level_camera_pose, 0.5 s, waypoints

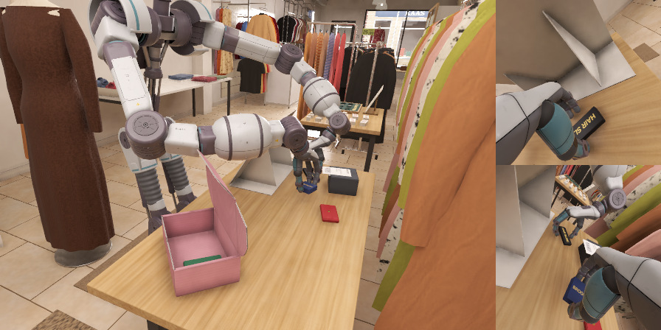R 236 501 1041, 11 99 -9, 66 0 75, 51, tips 21 22 153, 30 94 155, 6 93 155. L 300 558 1301, -1 98 -21, 100 0 -3, 65, tips 21 -18 153, 30 -105 154, 6 -100 154. Base. Camera 581, 1 38 92, 100 -4 0
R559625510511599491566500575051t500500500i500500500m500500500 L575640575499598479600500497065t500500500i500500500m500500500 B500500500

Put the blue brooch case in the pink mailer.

R559625510510599491566500575036t500512498i500495499m500493498 L575640575499598481600500497060i500507500m500501500
